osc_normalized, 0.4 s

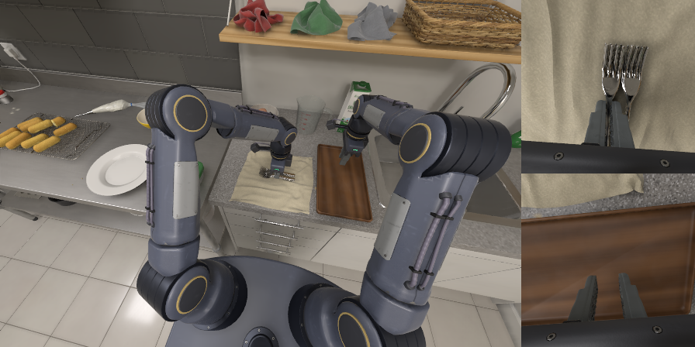R 571 -200 84, 0 0 -100, 100 0 0, 25. L 491 37 25, 0 0 -100, 100 0 0, 5. Base. Head 11 54. Camera 46 14 634, 58 12 -81, 20 -98 0

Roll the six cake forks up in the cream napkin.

[0.000, 0.000, 0.000, 0.000, 0.000, 0.000, 0.55, 0.000, 0.000, 0.000, 0.000, 0.000, 0.000, 0.64, 0.000, 0.000, 0.000, 0.000, 0.000]
